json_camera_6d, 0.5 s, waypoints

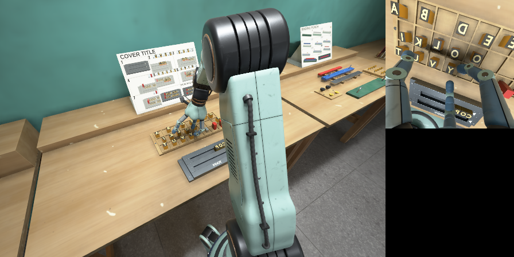R -5 7 743, -18 74 64, 95 -4 32, 72, tips 0 -82 147, 22 12 147, -22 13 146. Base. Camera 577, 0 -72 -69
{"arm": {"position": [-0.005, 0.007, 0.743], "rotation": [-0.266, -0.668, 0.695, 0.947, -0.045, 0.319], "gripper": 0.072, "thumb": [0.000, -0.082, 0.147], "index": [0.022, 0.012, 0.147], "middle": [-0.022, 0.013, 0.146]}, "base": [0.000, 0.000, 0.000]}

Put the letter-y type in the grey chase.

{"arm": {"position": [-0.012, 0.018, 0.748], "rotation": [-0.257, -0.674, 0.693, 0.947, -0.032, 0.320], "gripper": 0.072, "thumb": [0.000, -0.082, 0.147], "index": [0.022, 0.011, 0.147], "middle": [-0.021, 0.013, 0.146]}, "base": [0.000, 0.000, 0.000]}
